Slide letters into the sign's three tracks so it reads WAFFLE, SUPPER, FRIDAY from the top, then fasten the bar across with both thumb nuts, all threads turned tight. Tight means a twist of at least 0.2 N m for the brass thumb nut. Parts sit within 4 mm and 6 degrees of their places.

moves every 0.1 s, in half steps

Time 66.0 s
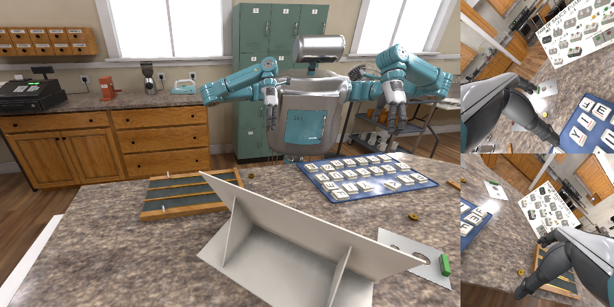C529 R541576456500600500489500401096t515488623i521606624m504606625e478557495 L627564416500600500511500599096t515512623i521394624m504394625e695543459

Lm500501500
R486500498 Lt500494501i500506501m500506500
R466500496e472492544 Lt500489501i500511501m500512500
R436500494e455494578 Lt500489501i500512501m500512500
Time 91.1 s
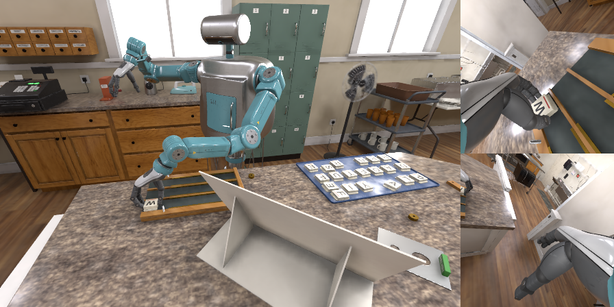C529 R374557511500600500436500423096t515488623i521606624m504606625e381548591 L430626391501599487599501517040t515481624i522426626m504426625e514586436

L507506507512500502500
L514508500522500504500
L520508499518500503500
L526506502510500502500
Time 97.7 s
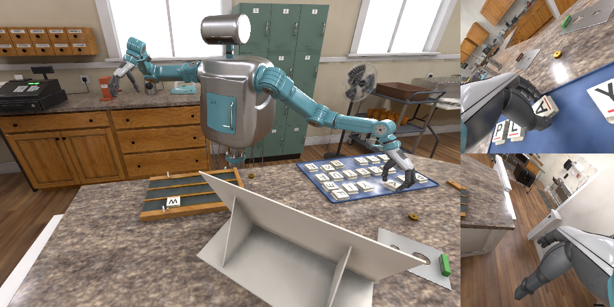C529 R374557511500600500436500423096t515488623i521606624m504606625e381548591 L664630423501600498448502585044t515483624i521423626m504424626e607585500

L500508500t500496500i500505500m500505500
Lt500494499i500504499m500502499
Lt501482496i499511497m500506498
L500500500t502471492i499518496m500509497
L500488500t502474493i499517496
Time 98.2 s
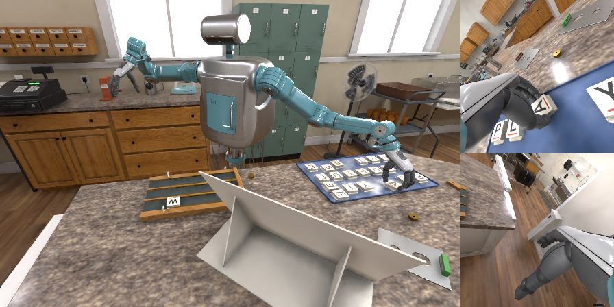C529 R374557510500600500436500423096t515488623i521606624m504606625e381548591 L664630423501600498448502585038t515479624i521426625m504426625e606585499

L498474500500502500500m500510498
L488462498500510500500t502478495i500515497m500509498
L470460495500524500500t501481495i500513497m500508498
L442474493500542500500t501483497i500511498m500506499
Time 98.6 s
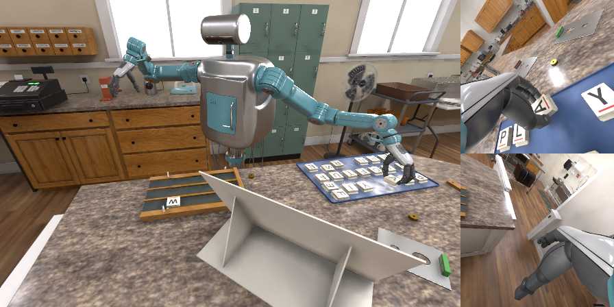C529 R374557511500600500436500423096t515488623i521606624m504606625e381548591 L660623422501600498459502591039t515480624i521426625m504426625e608583501

L417488488498556500500t501486498i500509499m500505499
L395494485498558498500t501488498i500508499
L381496483500552500500t500489498i499507499m500504499
L375496482500546500500t500490498i499506499
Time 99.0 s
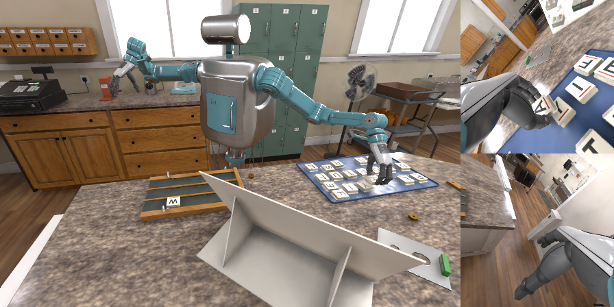C529 R374557511500600500436500423096t515488623i521606624m504606625e381548591 L637621419501600497498503600040t515480624i521426625m504426625e606584506

L373496481498542500500t500491499
L373498481498538502500
L373498481500536502500i500506499e486520498
L373496481500534500500t501490498
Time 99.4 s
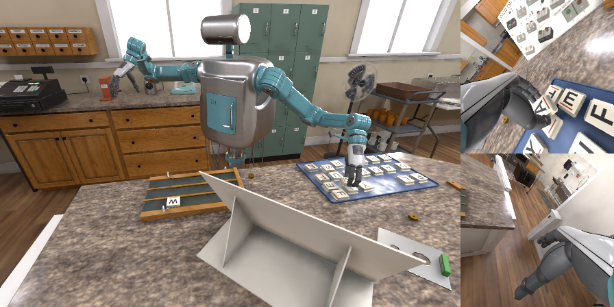C529 R374557511500600500436500423096t515488623i521606624m504606625e381548591 L610621416502600496526503597040t515481625i521426625m504426625e603588508

L373496481498532500500
L373496481498530502500
L373496481500528502500t500489498
L375496482500528500500t500488498i500507499
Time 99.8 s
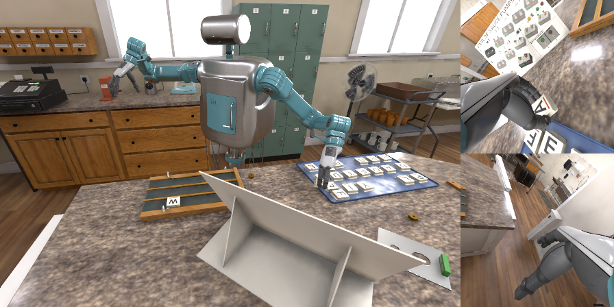C529 R374557511500600500436500423096t515488623i521606624m504606625e381548591 L583620412501600495546504589040t515481624i521426625m504426625e601590504

L375496482498528500500t500487498i500508499m501505499
L375496482498526500500
L375494482498526500500
L375494482498524500500t501488498
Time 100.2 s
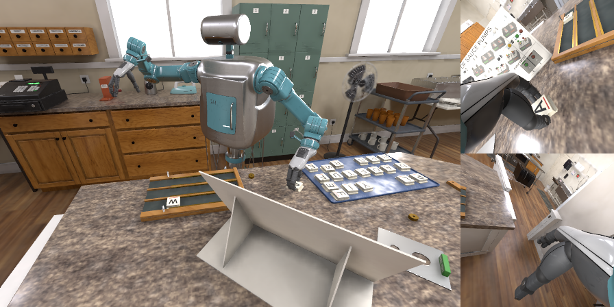C529 R374557511500600500436500423096t515488623i521606624m504606625e381548591 L555619408501600494563504578039t515481624i521426626m504426626e601593492

L375496482498524500500t501489498i500507499m500504499e479518419
L375496482498524500500i500506499
L375496482498522500500t501490499
L375496482498522500500
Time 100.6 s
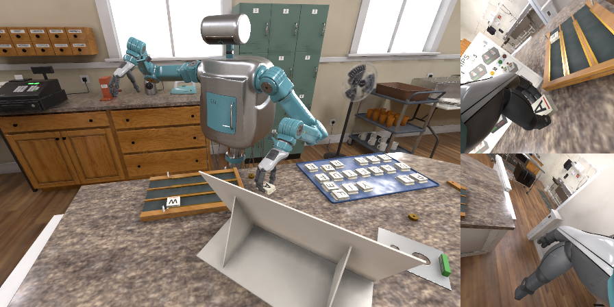C529 R374557511500600500436500423096t515488623i521606624m504606625e381547591 L528618405501600492575504566040t515481624i521426626m504426626e595596473

L375494482498522502500
L375494482498522502500t501491498i500505499e434510410
L375496482500522500500m500503499e418512418
L375496482500522500500t501492499e407512426
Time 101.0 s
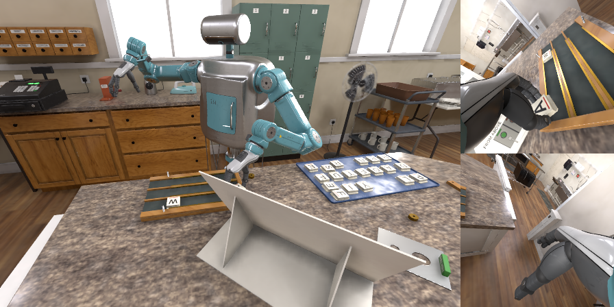C529 R374557510500600500436500423096t515488623i521606624m504606625e381547591 L502617401501600491585504553040t515481624i522426626m504426625e581598453

L373496483498520500500t501490499i499506499m500504499e399510437
L373496483498520502500t501487498i499508499m500505499e391506448
L373494481498520502500t501486498e388500455
L373494481498520500500t501487498e387492461
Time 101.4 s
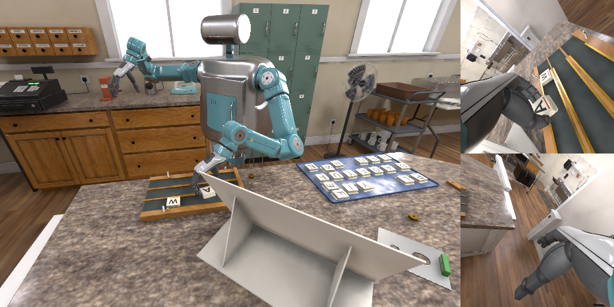C529 R374557511500600500436500423096t515488623i521606624m504606625e381547591 L478616398501599490591503542039t515481625i521426626m504426625e558598441

L373496483498520500500t500488498i500507499m500504499e386484469
L371496483498520500500t500490498i500506499
L371498483498520502500t500491499i500505499m500503499
L373502483498520502500t500492499
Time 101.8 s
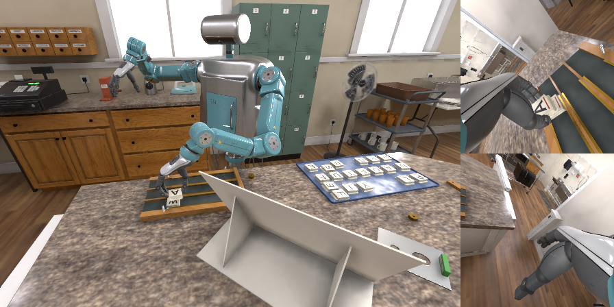C529 R374557511500600500436500423096t515488623i521606624m504606625e381547591 L451616394501599489596502528040t515481625i521426626m504426626e534593435

L379508486498518500500
L404514490500514500500
L434516493500510502500t501491498
L466512498
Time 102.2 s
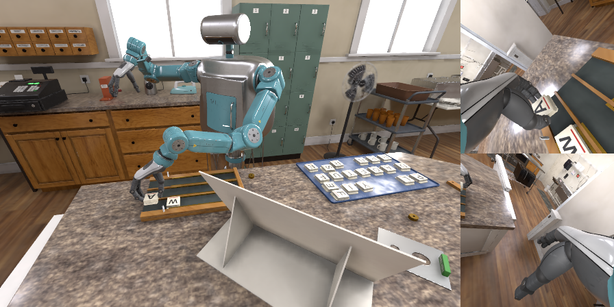C529 R374557511500600500436500423096t515488623i521606624m504606625e381547591 L430618391501599488598501518040t515481624i521426626m504426625e515584434

L488504500t501490498
Lt501488498i500507499m500504499
Lt501486498i500508498m500505499
Li500509498
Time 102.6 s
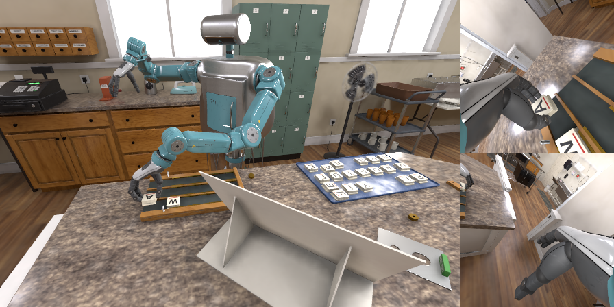C529 R374557511500600500436500423096t515488623i521606624m504606625e381547591 L429618391500599488598502517039t515481624i521426626m504426625e514583435

hold
hold
L498516502500502500500
L498532502502504498500t500488498i500507499
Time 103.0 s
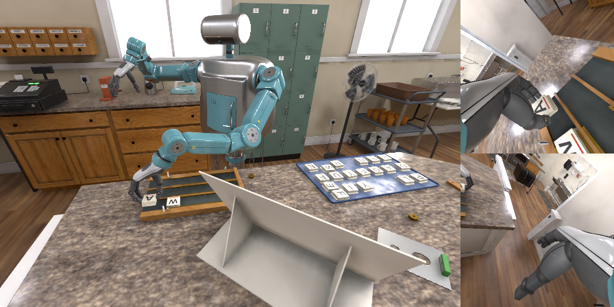C529 R374557511500600500436500423096t515488623i521606624m504606625e381547591 L429621391500599488599502517039t515481624i521427625m504426625e514584435

L500534502
L502522502
L503514509t501489498m500504499
L504506513502500502500
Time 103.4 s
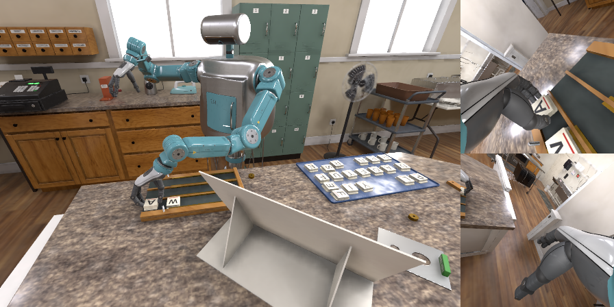C529 R374557510500600500436500423096t515488623i521606624m504606625e381547591 L429625392500599489599502516040t515481624i522426625m504426625e514585436

L507506507512500504500i499507499
L512510502522500504500
L520510501518500501500
L528506503510500502500
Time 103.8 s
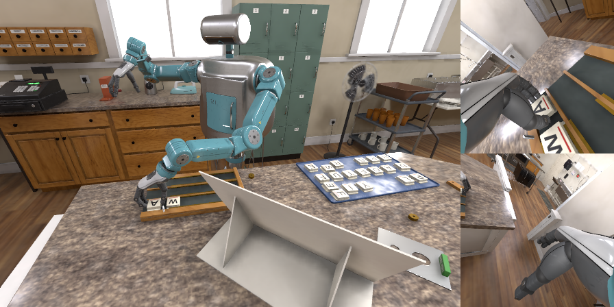C529 R374557510500600500436500423096t515488623i521606624m504606625e381547591 L433626393498600499599502516040t514480624i521426625m504426626e515585435

L536504506504502501500
L539502506t502491499i500506499m500504499
L543504507501498496500t500497500i500502500m500501500
L543504507501496496500t499500500i500499500m500499500
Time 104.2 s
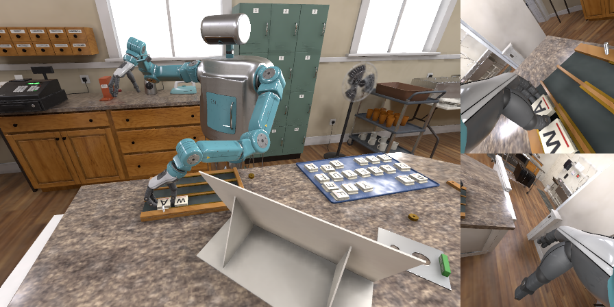C529 R374557511500600500436500423096t515488623i521606624m504606625e381547591 L441627394499600500599501517041t515481624i521426626m504425626e523589435

L541504507t500501500m500498500
L536502506t500502500i500498500m500498500
L526500504500500498500t500503500i500498500m500498500
L516498503t500504500i500496500m500496500
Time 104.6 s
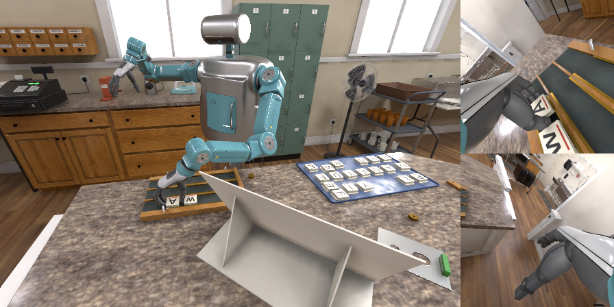C529 R374557510500600500436500423096t515488623i521606624m504606625e381547591 L447627395500600500598500517045t514483624i521423626m504423626e530593436

Li500497500m500497500
hold
hold
Lt501500500
L500498500t501501500
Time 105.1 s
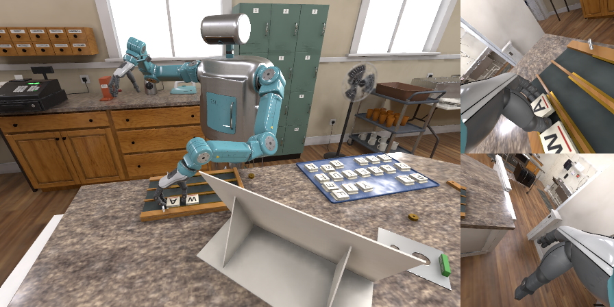C529 R374557511500600500436500423096t515488623i521606624m504606625e381547591 L448627395500600500598500517051t515486624i521421626m504420626e530593436

L500488500
L504476501
L517466505
L537464510
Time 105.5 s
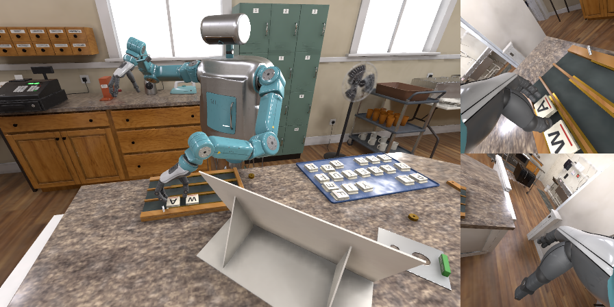C529 R374557510500600500436500423096t515488623i521606624m504606625e381547591 L451621396500600500598500517051t515486624i521420626m504420626e532592435

L572478520
L599494528
L614502533500498500500
L616504533
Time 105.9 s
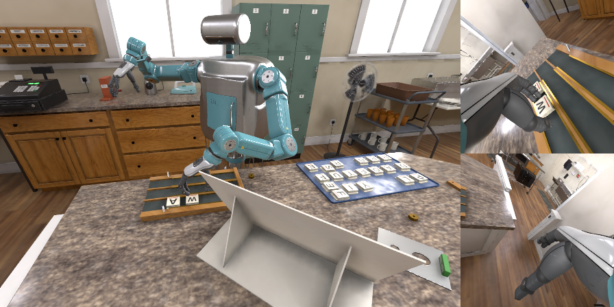C529 R374557510500600500436500423096t515488623i521606624m504606625e381547591 L472619401499600499598501518051t515486624i521420626m504420626e550596437

L618504534
L618504534502500500500e613498543
L618504534e609492550
L618504534e608484556
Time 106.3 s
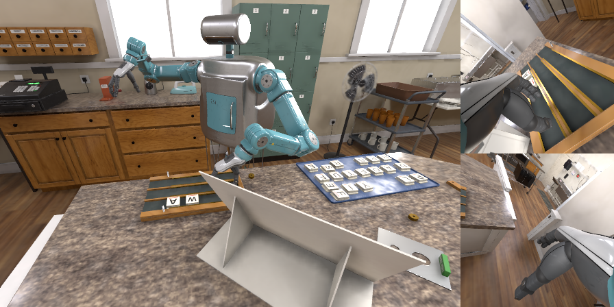C529 R374557511500600500436500423096t515488623i521606624m504606625e381547591 L497620408498600499598502519051t515486624i521420626m504420626e575596446

L616504533e603476566
L616504533e591476576
L618504534e577480586
L618506534e564486594
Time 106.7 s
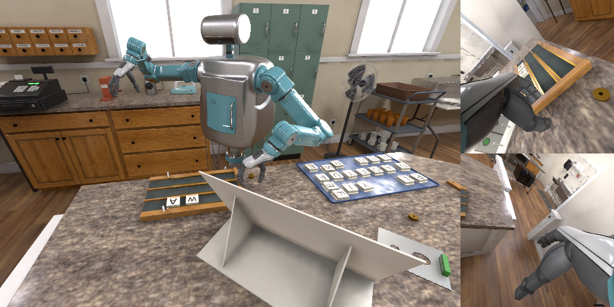C529 R374557511500600500436500423096t515488623i521606624m504606625e381547591 L522620415498600499598502518051t515486624i521420626m504420626e595592462

L618506532500498500500
L618504534
L620504534
L620506532
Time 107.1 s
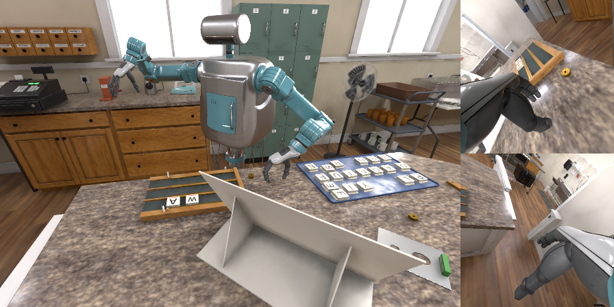C529 R374557511500600500436500423096t515488623i521606624m504606625e381547591 L548621422498600499598502519051t515486624i521420626m504420626e604589483

L620506532
L618504534
L618504534502498498500
L620506534
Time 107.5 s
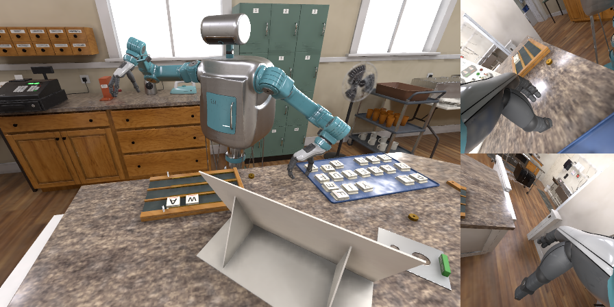C529 R374557511500600500436500423096t515488623i521606624m504606625e381547591 L573622429498600500598502520051t515486624i521420626m504420626e607585498

L620506534500498500500
L614504531
L593504525
L566504519
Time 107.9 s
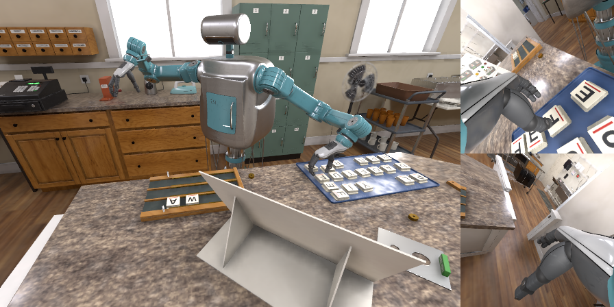C529 R374557511500600500436500423096t515488623i521606624m504606625e381547591 L594622435497600499598503520051t515486624i521420626m504420626e608580505

L535502510
L512500504
hold
hold
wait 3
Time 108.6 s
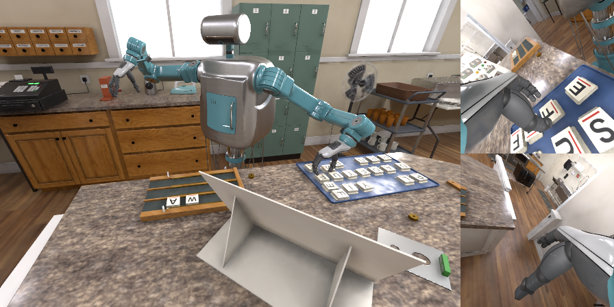C529 R374557511500600500436500423096t515488623i521606624m504606625e381547591 L597622436498600499598502520051t515486624i521420626m504420626e609579506

L502516500500498500500
L502530500500496500500
L500534500
L500532500t500497500i500503500m500504500
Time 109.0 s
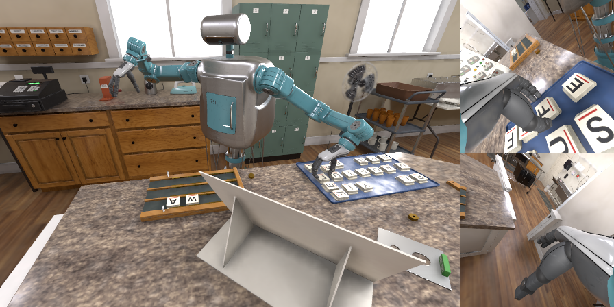C529 R374557511500600500436500423096t515488623i521606624m504606625e381547591 L597628436498600500597502522051t515486624i521420626m504420626e607581506

L500524500t500495500i500505500m500506500
L500516500t500495500i500505500m500506500
L500508500t500495500i500505500m500504500
Lt500499500i500501500m500501500
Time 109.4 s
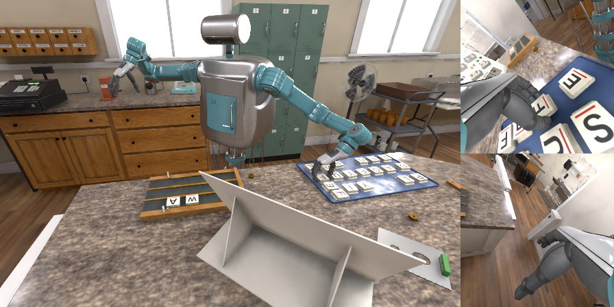C529 R374557511500600500436500423096t515488623i521606624m504606625e381547591 L597631436498600499598502522042t515483625i521426626m504426626e607582506

Lt501488498i500507498m500504498
L500502500t502477495i500514497m501508498
L500490500t502474493i500515496m501509497
L498476500t502477495i500514497m500507498
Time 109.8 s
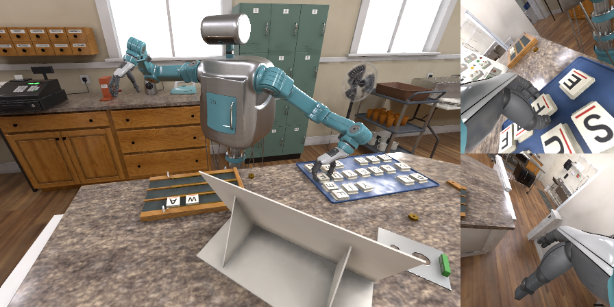C529 R374557510500600500436500423096t515488623i521606624m504606625e381547591 L597630436498600499598502522039t516480624i521427625m504427625e607582506

L487460496t501479495i499514497m500509498
L467456491t501481496i499512498m500508498
L434468481t501483497i499511498m500507498
L401484472498502500500t501485497i500509498m500506498
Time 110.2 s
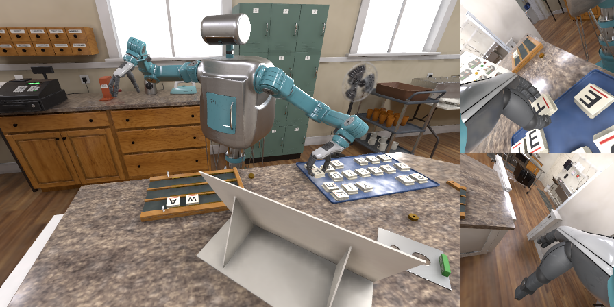C529 R374557511500600500436500423096t515488623i521606624m504606625e381547591 L589623434498600499597502522039t515481624i521427625m504427625e608581505

L384494467t500487498i500508499m500505499
L378496466498500502500t500489498i500507499
L378496466496500501500m500504499
L378496466t500490499i500506499
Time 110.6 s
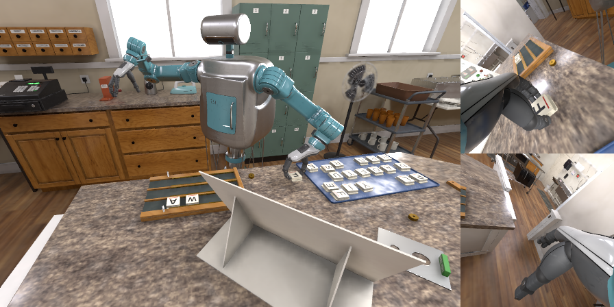C529 R374557511500600500436500423096t515488623i521606624m504606625e381547591 L561621426499600497598502521040t515481624i521427626m504427626e606586497

L376496465496502501500
L376496465t500491499
L378496466e474522411
L378496466496500501500i500505499e463520403
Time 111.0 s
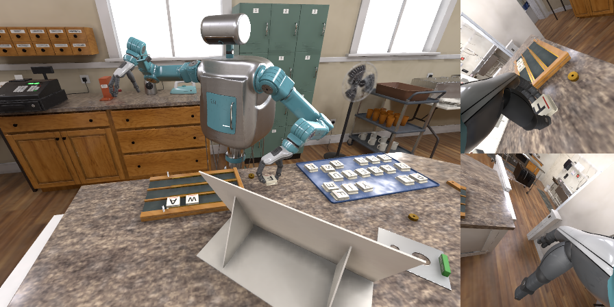C529 R374557511500600500436500423096t515488623i521606624m504606625e381547591 L537621420499600496598502520040t515482625i521427626m504427625e602590479

L376496465m500503499e456516399
L376496465496502499500e444514396
L378498464e431516402
L378498464496500501500e413522415
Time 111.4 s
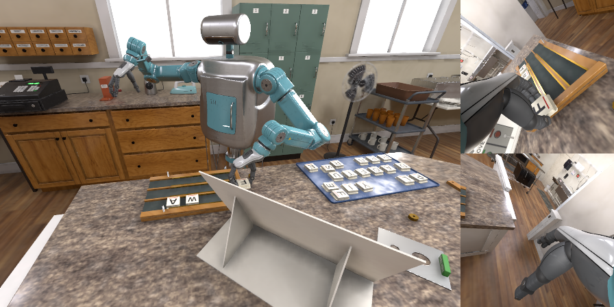C529 R374557510500600500436500423096t515488623i521606624m504606625e381547591 L511620413500600494598501519040t515482625i521427625m504427625e590593457

L376498463e398526429
L376500465498502502500e388524439
L376500465496502501500e383518448
L376500465e379512458
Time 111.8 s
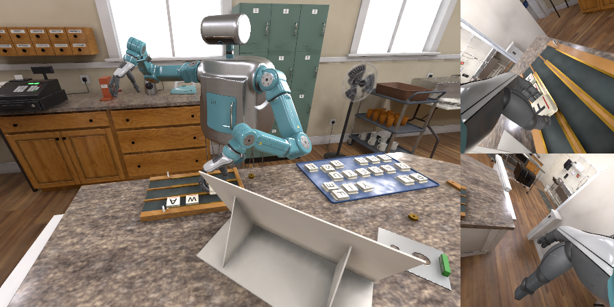C529 R374557510500600500436500423096t515488623i521606624m504606625e381547591 L481620405500600492598502519040t515482625i521427625m504427625e567598443

L376500465
L376500465496502499500t501490498
L374500465
L374500465496500501500i499506499m500504499
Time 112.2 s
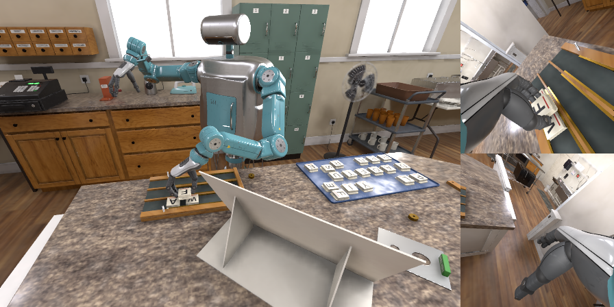C529 R374557511500600500436500423096t515488623i521606624m504606625e381548591 L454620398500600490598501518040t515481624i521427625m504427625e541596437

L376500465496500501500t501489498i499507499
L382500468496502499500t501487498i499508499m501505499
L405500474496502499500
L434500483i500508498
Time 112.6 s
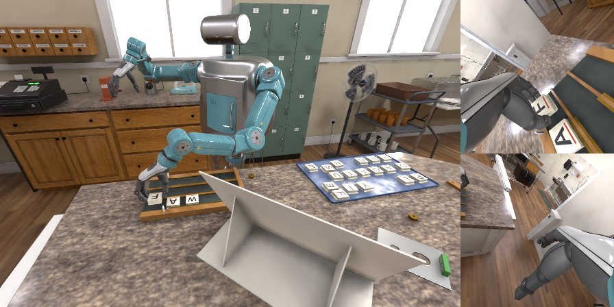C529 R374557511500600500436500423096t515488623i521606624m504606625e381548591 L432620392501599489598501518039t515481624i521427626m504427625e518587435

L465500490t501488498m500505499
hold
hold
hold
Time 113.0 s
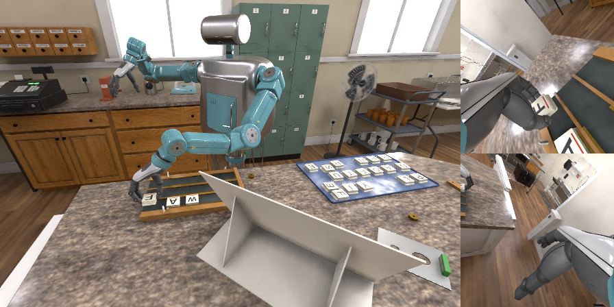C529 R374557510500600500436500423096t515488623i521606624m504606625e381548591 L429620391500599488598502517039t516481624i521427625m504427626e513584435

hold
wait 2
L500516500498500500500
L502530500496500497500
L502530500496502497500
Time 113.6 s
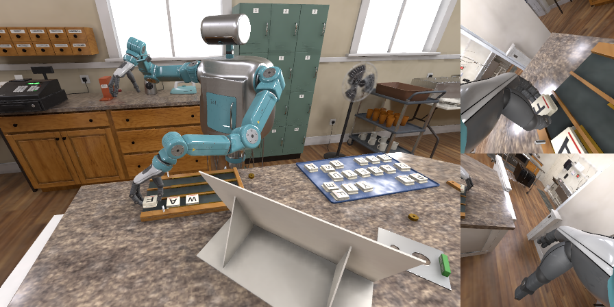C529 R374557511500600500436500423096t515488623i521606624m504606625e381548591 L429622391501599487598502517039t516481624i521427625m504427626e513585436

L502522502
L503516509
L502508512502500500500
L507504507512500502500
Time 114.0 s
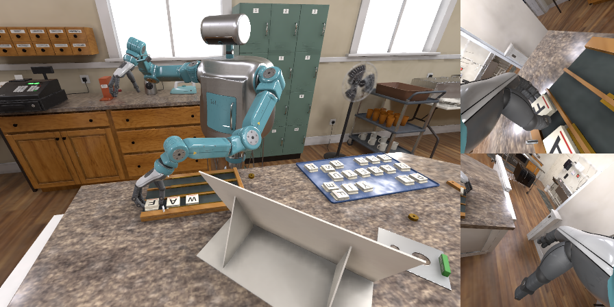C529 R374557511500600500436500423096t515488623i521606624m504606625e381548591 L430627392501599486599501517039t516481624i521427625m504427626e514587437

L512508502522500504500
L520508501518500503500
L528506503510500502500
L534504504
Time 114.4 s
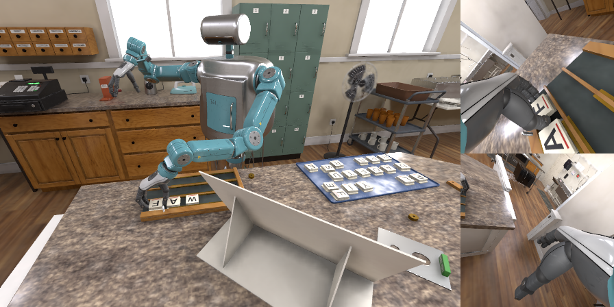C529 R374557510500600500436500423096t515488623i521606624m504606625e381548591 L433627392499600497599501517039t515481624i521427625m504427626e517587436

L538504504t501490499i500506499m500504499
L543502507504500499500t500497500i500502500m500501500
L547500508504498499500t500501500i500499500m500499500
L543498507t500501500i500499500
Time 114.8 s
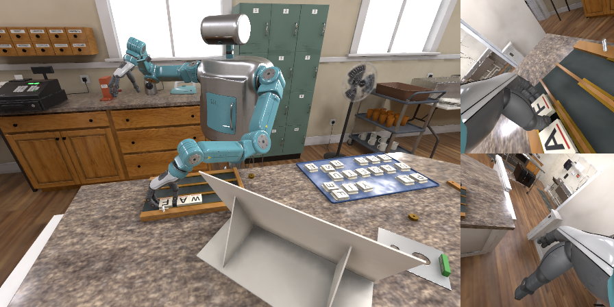C529 R374557511500600500436500423096t515488623i521606624m504606625e381548591 L443627394500600499598501517041t515482624i521426625m504426626e525591436

L536498506502500498500t500502500i500498500m500498500
L526498504t500502500i500498500m500497500
L515498505t500504500i500496500m500496500
L508498501t500503500i500497500
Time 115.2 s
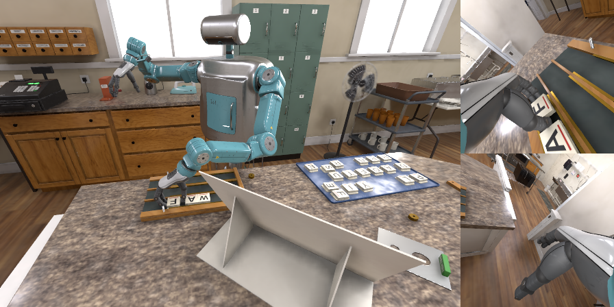C529 R374557511500600500436500423096t515488623i521606624m504606625e381548591 L448627395500600500598500518047t515485624i521423625m504423626e530593436

hold
hold
hold
L500488500t500501500i500499500m500498500
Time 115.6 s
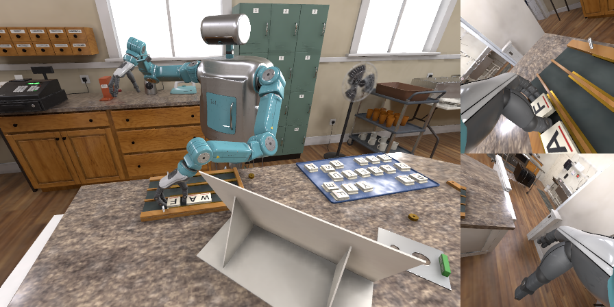C529 R374557511500600500436500423096t515488623i521606624m504606625e381548591 L449627395500600500598500518050t515487624i521422625m504421626e530593436

L504474503
L521464506t500499500i500499500
L543464511t500499500i500499500
L578478521500498500500
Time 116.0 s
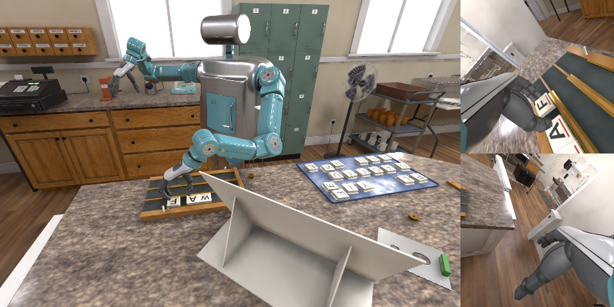C529 R374557510500600500436500423096t515488623i521606624m504606625e381548591 L455619397500600500598500518052t515486624i521421625m504419626e535593435

L607494530
L622502532
L624504533502500500500
L624504535502498500500e616506543
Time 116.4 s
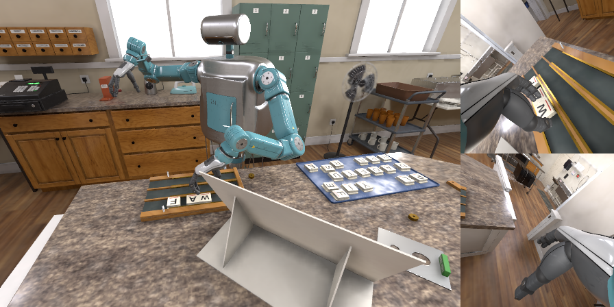C529 R374557510500600500436500423096t515488623i521606624m504606625e381548591 L478620402499600499598501519052t515486624i521420625m504419626e559597439

L624504535e615498551
L624504535e615486555
L624504533e611480563
L624504533502498500500e601478575
